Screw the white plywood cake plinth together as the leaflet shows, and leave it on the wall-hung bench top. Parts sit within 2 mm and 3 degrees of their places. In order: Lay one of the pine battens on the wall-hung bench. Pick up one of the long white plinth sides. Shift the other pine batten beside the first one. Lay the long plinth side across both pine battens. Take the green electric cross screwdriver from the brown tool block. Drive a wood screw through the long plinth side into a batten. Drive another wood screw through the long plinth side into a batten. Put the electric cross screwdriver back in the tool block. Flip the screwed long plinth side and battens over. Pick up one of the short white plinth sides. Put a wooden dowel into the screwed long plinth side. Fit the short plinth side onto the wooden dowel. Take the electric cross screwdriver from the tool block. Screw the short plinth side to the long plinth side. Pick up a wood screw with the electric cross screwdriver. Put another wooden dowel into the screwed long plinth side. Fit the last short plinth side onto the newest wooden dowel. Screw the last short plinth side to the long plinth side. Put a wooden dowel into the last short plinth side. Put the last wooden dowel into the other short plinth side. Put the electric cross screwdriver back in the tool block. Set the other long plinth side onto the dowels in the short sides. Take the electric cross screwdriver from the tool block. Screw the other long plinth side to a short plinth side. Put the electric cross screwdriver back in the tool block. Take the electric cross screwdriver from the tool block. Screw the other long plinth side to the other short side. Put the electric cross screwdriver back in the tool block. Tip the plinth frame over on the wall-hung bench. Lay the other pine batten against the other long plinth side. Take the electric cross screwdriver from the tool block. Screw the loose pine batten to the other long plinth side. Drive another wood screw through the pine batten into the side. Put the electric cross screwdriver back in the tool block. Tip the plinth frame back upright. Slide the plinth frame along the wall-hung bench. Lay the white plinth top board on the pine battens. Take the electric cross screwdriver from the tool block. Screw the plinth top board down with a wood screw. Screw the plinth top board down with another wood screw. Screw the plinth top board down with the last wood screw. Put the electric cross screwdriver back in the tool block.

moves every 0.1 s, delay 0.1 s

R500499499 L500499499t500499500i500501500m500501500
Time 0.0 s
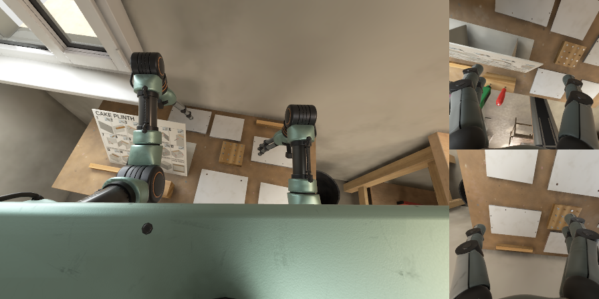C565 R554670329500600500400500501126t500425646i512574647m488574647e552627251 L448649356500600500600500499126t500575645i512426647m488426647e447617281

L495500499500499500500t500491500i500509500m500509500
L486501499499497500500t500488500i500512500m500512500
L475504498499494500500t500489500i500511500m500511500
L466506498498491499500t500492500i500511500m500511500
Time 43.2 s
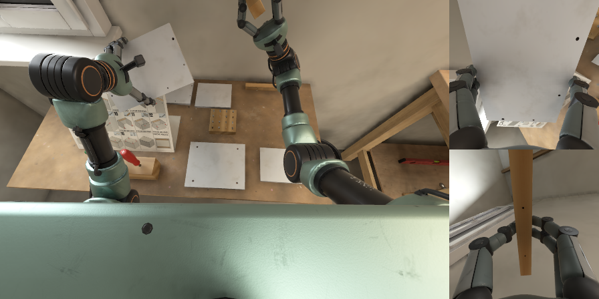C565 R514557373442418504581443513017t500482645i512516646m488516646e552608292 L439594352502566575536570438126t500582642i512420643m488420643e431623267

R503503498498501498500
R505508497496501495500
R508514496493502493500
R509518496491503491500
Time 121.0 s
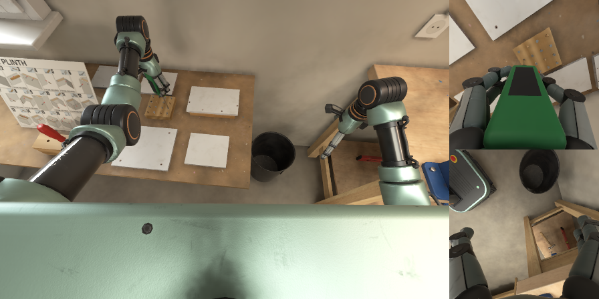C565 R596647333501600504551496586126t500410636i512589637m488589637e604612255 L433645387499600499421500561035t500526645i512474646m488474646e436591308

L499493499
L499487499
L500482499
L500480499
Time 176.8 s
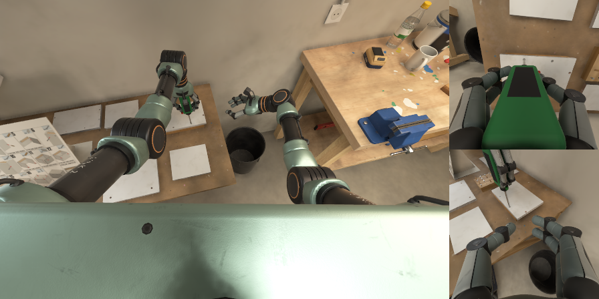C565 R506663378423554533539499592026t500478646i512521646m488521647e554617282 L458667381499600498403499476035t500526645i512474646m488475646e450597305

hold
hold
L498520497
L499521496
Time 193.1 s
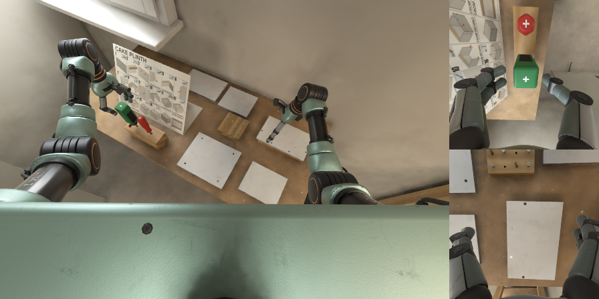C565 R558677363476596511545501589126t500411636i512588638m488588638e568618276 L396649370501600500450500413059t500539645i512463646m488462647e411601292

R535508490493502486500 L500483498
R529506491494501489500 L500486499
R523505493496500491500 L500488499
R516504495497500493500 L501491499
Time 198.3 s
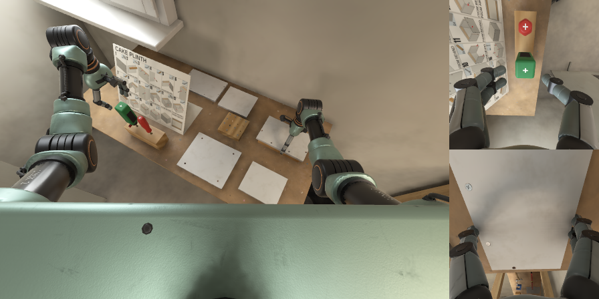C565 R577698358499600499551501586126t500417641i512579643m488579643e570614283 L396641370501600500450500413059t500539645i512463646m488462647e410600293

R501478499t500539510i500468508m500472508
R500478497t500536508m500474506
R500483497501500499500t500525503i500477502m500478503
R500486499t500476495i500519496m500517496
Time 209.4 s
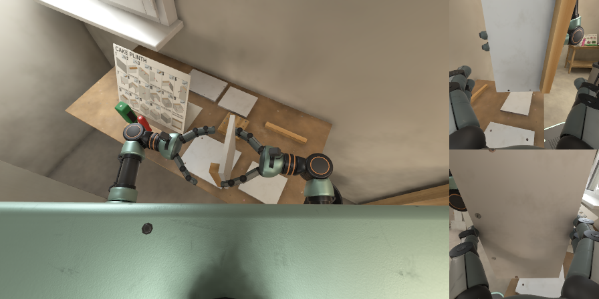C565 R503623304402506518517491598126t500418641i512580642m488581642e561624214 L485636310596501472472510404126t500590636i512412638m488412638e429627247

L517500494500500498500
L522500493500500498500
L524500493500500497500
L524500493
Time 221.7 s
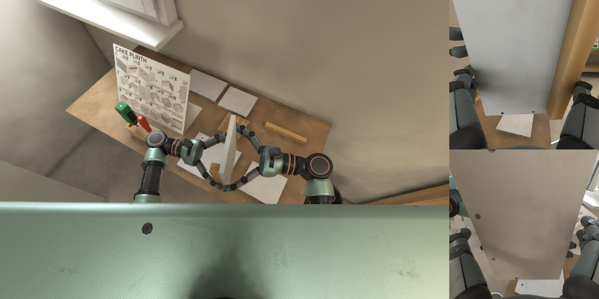C565 R503623304402506518517490598126t500407633i512592635m488592635e561624214 L502636305596495472473511404126t500582640i512418642m488418642e445628243

R516498495
R523498494
R524498494500500500500
R519498495
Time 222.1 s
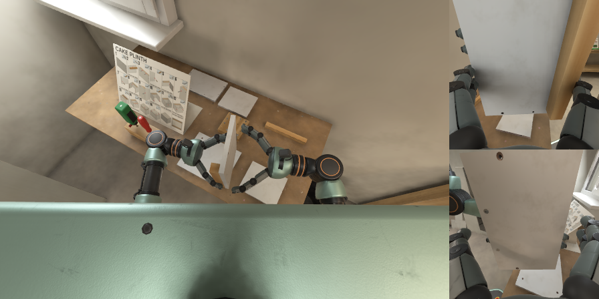C565 R510623302402506518517490598126t500407633i512592635m488592635e572622213 L502636305596495472473511404126t500582640i512418642m488418642e445628243

R513498497
R505499498
hold
hold
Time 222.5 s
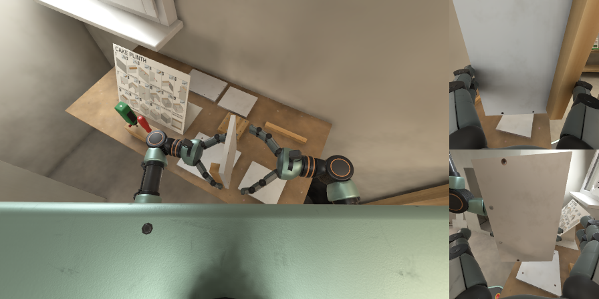C565 R515623302402506518517490598126t500407633i512592635m488592635e583619212 L502636305596495472473511404126t500582640i512418642m488418642e444628243

hold
hold
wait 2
R500499498
Li500548509
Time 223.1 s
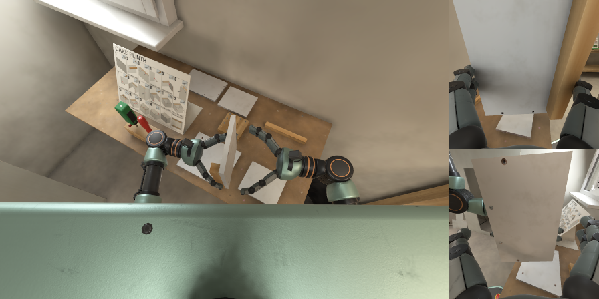C565 R515623302402506518517490598126t500407633i512592635m488592635e583619212 L502636305596495472473511404126t500582640i512418642m488418642e444628243

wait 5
Lt500456509
B499502500
B498503500
Lt500456510 B497504500
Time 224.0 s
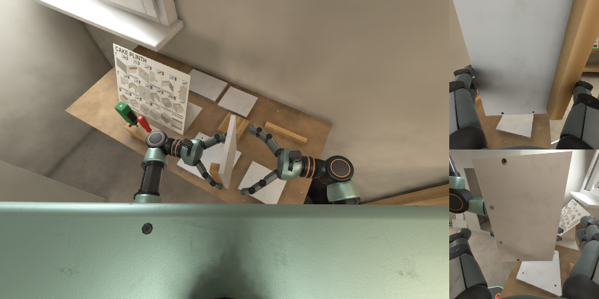C565 R515623301402506518517490598126t500407633i512592635m488592635e583619212 L502636305596495472473511404126t500582640i512419642m488419642e444628242

Lm500541509 B497504500
B496505500
Li500546509 B495506500
B495506500
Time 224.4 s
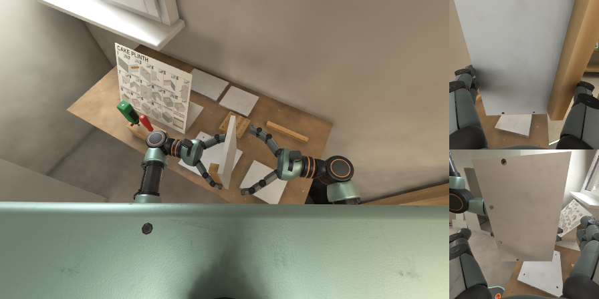C565 R515623301402506518517490598126t500407633i512592635m488592635e583619212 L502636305596495472473511404126t500582639i512419642m488419642e445628243

Lm500540509 B495507500
B494508500
R499500499 B494508500
Li500545509 B494508500
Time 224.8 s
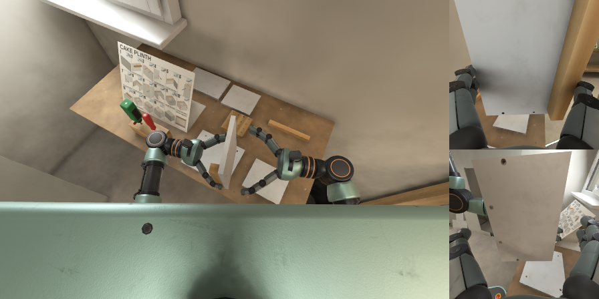C565 R515623301402506518517490598126t500407633i512592635m488592635e583619212 L502636305596495472473511404126t500583639i512420642m488420643e444628242

B493508501
B493509501
B493509500
Lt500454510 B494508500
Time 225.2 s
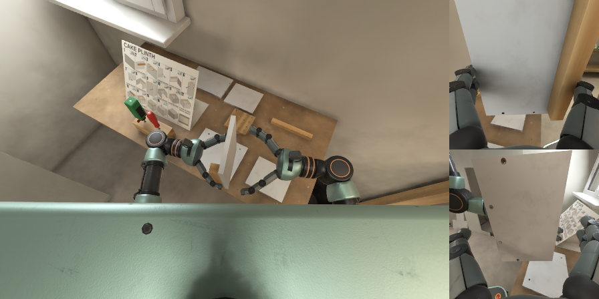C565 R515623301402506518517490598126t500407633i512592635m488592635e583619212 L502636305596495472473511404126t500583639i512419642m488419642e444628242

B494508500
B494508500
B494508500
B495507500
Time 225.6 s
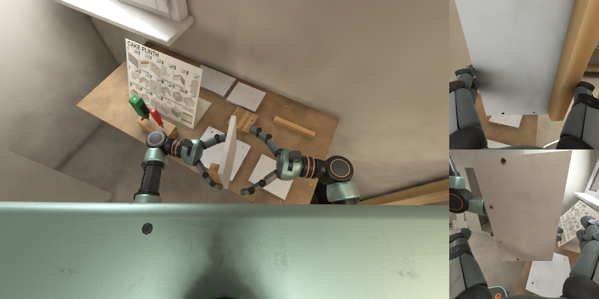C565 R515623301402506518517490598126t500407633i512592635m488592635e583619212 L502636305596495472473511404126t500582639i512420642m488420643e444628243

Lm500539509 B495506500
B495505500
Lt500454510 B496505500
B497504500
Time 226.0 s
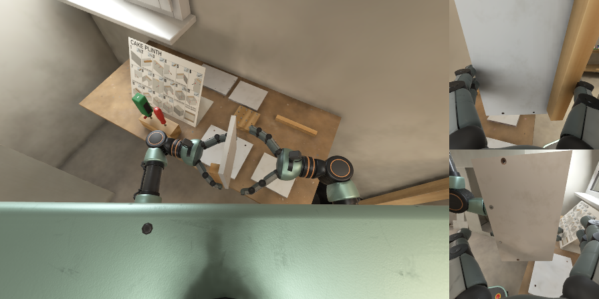C565 R515623301402506518517490598126t500407633i512592635m488592635e583619212 L502636305596495472473511404126t500583639i512419642m488419642e445628243

B498503500
B498503500
hold
hold
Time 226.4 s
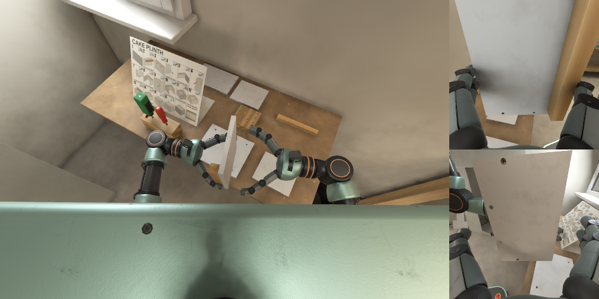C565 R515623301402506518517490598126t500407633i512592635m488592635e583619212 L502636305596495472473511404126t500582639i512419642m488419642e445628243

Lm500539509
hold
hold
hold
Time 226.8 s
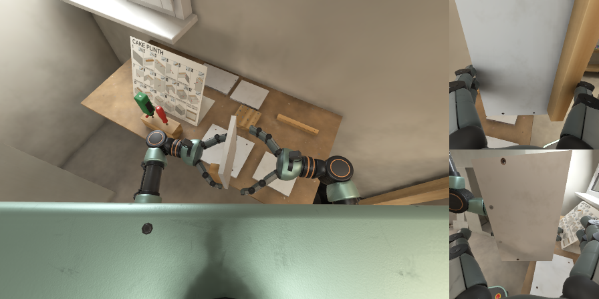C565 R515623301402506518517490598126t500407633i512592635m488592635e583619212 L502636305596495472473511404126t500582639i512419642m488419642e444628243

Lt500454511
Li500545509
Lt500453510
Li500544509m500538509
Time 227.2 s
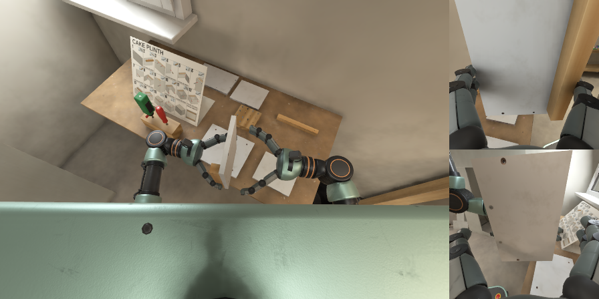C565 R515623301402506518517490598126t500407633i512592635m488592635e583619212 L502636305596495472473511404126t500583639i512419642m488419642e445628243

hold
Li500545509
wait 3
Lt500453510i500545509
hold
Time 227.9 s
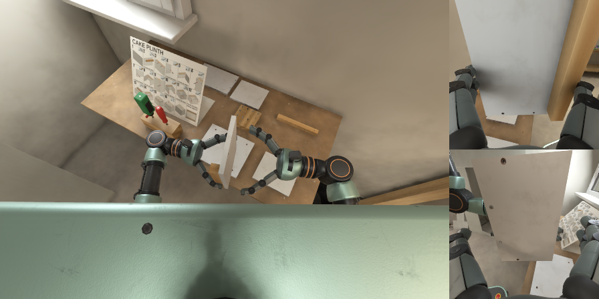C565 R515623301402506518517490598126t500407633i512592635m488592635e583619212 L502636305596495472473511404126t500582639i512419642m488419642e445628243

hold
hold
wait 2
R501501499503500498500t500501501i500498502m500498501
R503503500505499496500t500503502i500496502m500497502
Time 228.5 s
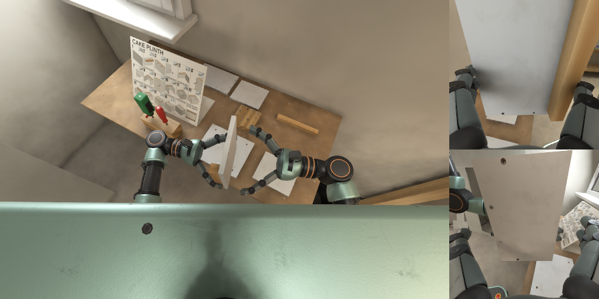C565 R515623301402506518517490598126t500407633i512592635m488592635e583619212 L502636305596495472473511404126t500582639i512419642m488419642e445628243

R504505500508499494500t500516509i500486507m500487507 Li500544509
R505507501511499493500t500504502i500496502m500498501
R507509501513499491500t500516508i500486507m500488506 Lm500538509
R508510502514498489500t500495497i500505498m500504498
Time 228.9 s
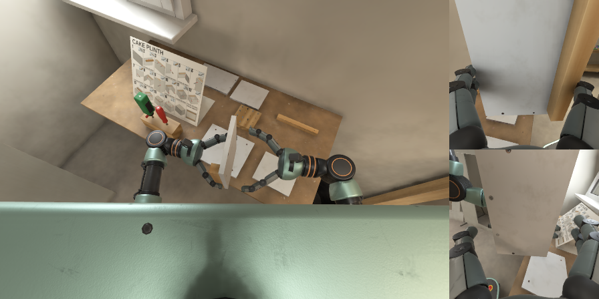C565 R517625302402512518515478596126t500416639i512583640m488584639e586619213 L502636305596495472473511404126t500582639i512419642m488419642e444628243

R508511502515497489500t500506503i500496502m500495503
R508511502515497489500t500491496i500508496m500506497 Lt500453510
R508511502514497489500
R508511501514496488500
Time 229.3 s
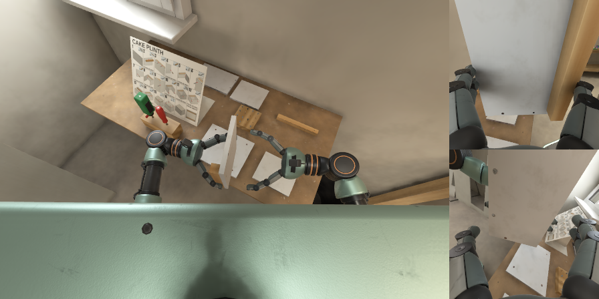C565 R520631303404523518506456590126t500418640i512582641m488583640e590617215 L502636305596495472473511404126t500582639i512419642m488419642e444628243

R508511501514495488500
R508511502514495489500 Lt500453510
R508511502514495489500m500501500
R508511502514495488500
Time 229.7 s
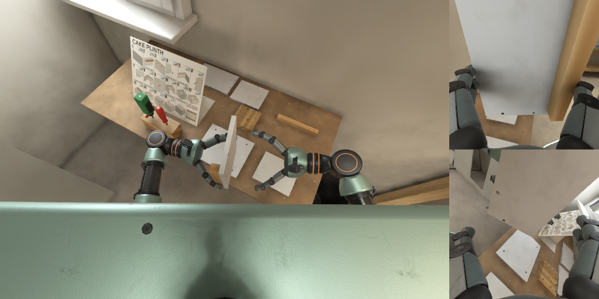C565 R525637305409537518490437577126t500411637i512588638m488587638e594616216 L502636305596495472473511404126t500582640i512419642m488419642e444628243

R508511502513494488500 Lm500538509
R508511502513493488500
R508511502512493488500
R508512502512492488500
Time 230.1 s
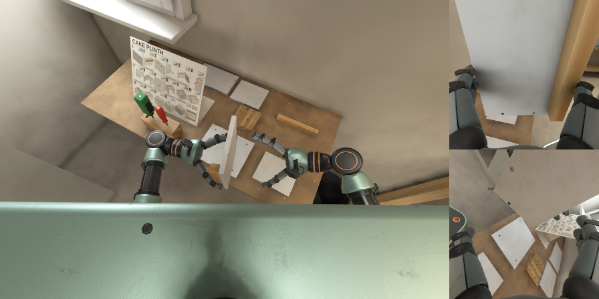C565 R528641306414547518474428564126t500411637i512588638m488588638e594616218 L502636305596495472473511404126t500581639i512419642m488419642e444628243

R508512502512492488500
R507511502512492489500
R508511502512491489500
R508512502511491488500
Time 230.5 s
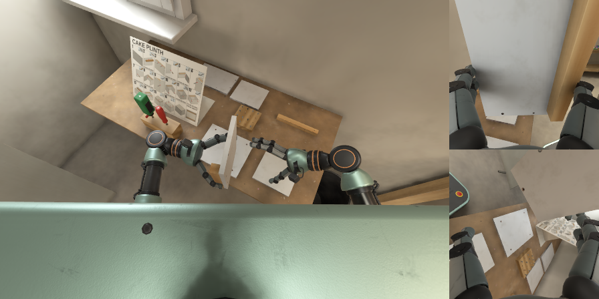C565 R532647307420558518454424546126t500411637i512588638m488588638e594617219 L502636305596495472473511404126t500581639i512419642m488419642e444628242

R508512502510490488500
R508511503510490488500 Lt500452510
R508512503510489488500 Lm500538509
R507511502509490489500 Lt500453510
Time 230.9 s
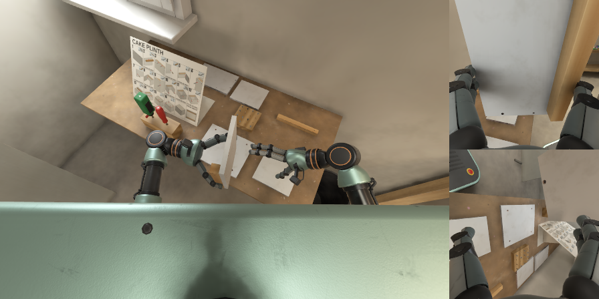C565 R536653309429568516437427526126t500411637i512588638m488588638e591619221 L502636305596495472473511404126t500581640i512419642m488419642e444628242

R504506500505494493500
R502502499
Lt500452510
R500499499500500500500
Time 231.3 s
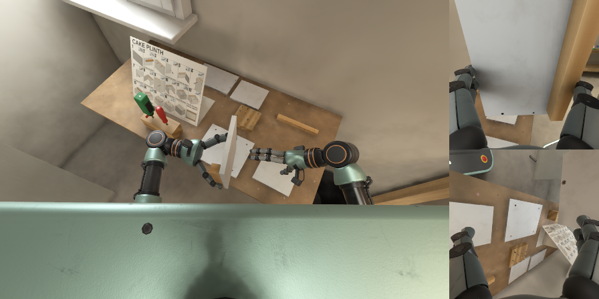C565 R538656310435574516427433513126t500411637i512588638m488588638e589620222 L502636305596495472473511404126t500582640i512419642m488419642e445628242

hold
hold
R500500499501499499500
R503505500504495495500
R506509502507491491500 Lm500538509
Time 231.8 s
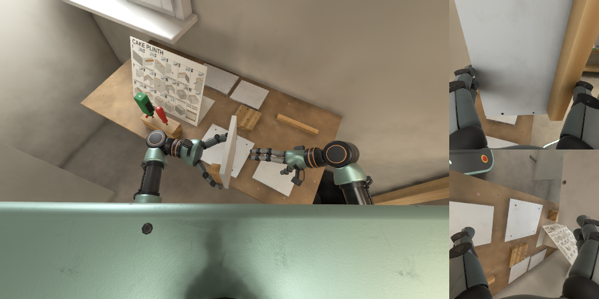C565 R538657310436575516426434511126t500411637i512588638m488588638e588621222 L502636305596495472473511404126t500582640i512418642m488418642e444628242

R507511503507489489500
R508512503507487489500
R508513502507487489500
R509513502507487488500
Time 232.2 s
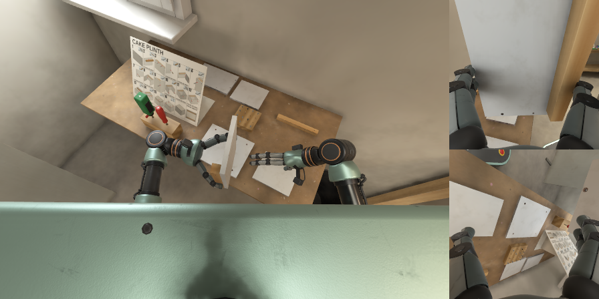C565 R542661311444582514417444494126t500411637i512588638m488588638e584622224 L502636305596495472473511404126t500581640i512418642m488418642e445628242

R509513502506486488500
R508512503506486488500
R508512503505486489500
R508513503504486489500
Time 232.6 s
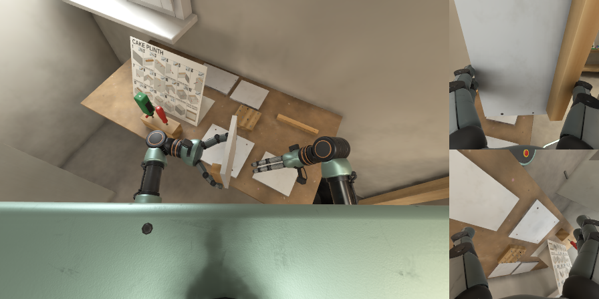C565 R546668313457590511413462470126t500411637i512588638m488588638e577625227 L502636305596495472473511404126t500582640i512418642m488418642e444628242

R509513503504485489500
R508513502504485489500
R509512503503485489500
R509513502502485489500
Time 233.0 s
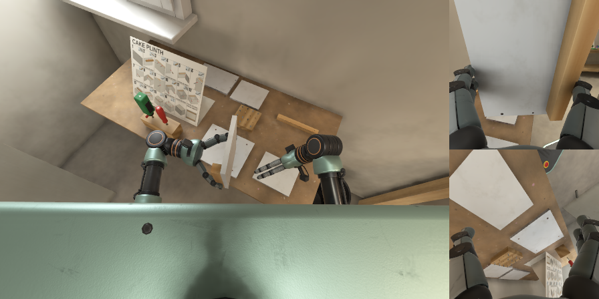C565 R550674314468594509416476451126t500411637i512588638m488588638e572626230 L502636305596495472473511404126t500582640i512418642m488418642e445628242

R508513502502485489500
R508513503501485489500
R509513503500485490500
R508513503500485490500 Lt500452509
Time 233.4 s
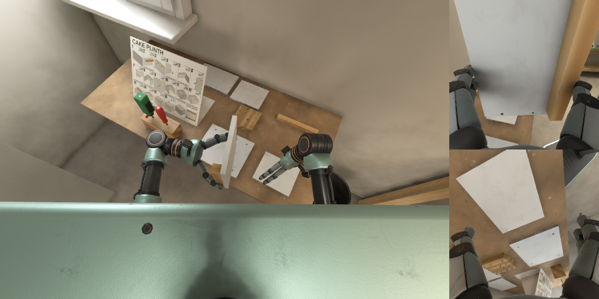C565 R554680315481598505427490433126t500411637i512588638m488588638e566627233 L502636305596495472473511404126t500582640i512418642m488418642e445628242

R508512503500486491500 L500499499
R507511502499487492500 Lt500453509i500546509m500540509
R506509502499489493500 Li500546509
R505507502499491494500
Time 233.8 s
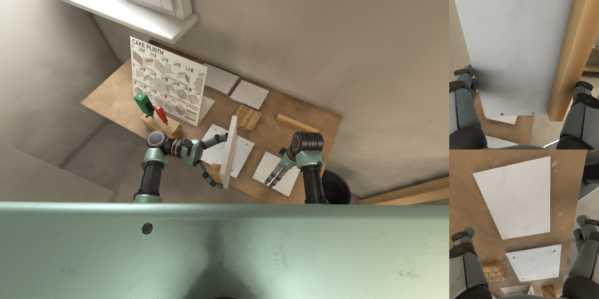C565 R558685317493600501442497419126t500411637i512588638m488588638e561628236 L502636305596495472473511404126t500580640i512418642m488418642e445628242

R504505500499494496500 Lm500539509
R502503499500496497500
R501501499
hold
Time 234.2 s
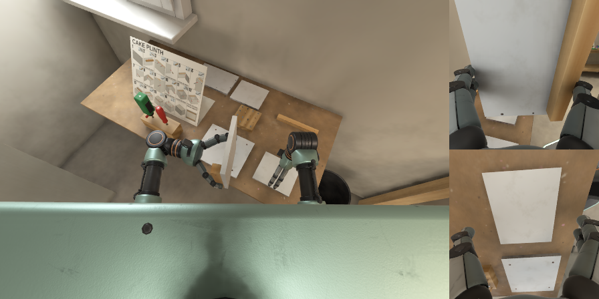C565 R560688317500600500451500413126t500411637i512588638m488588638e559628238 L502636305596495472473511404126t500581640i512418642m488418642e445628242

R500499499500500500500
hold
hold
hold
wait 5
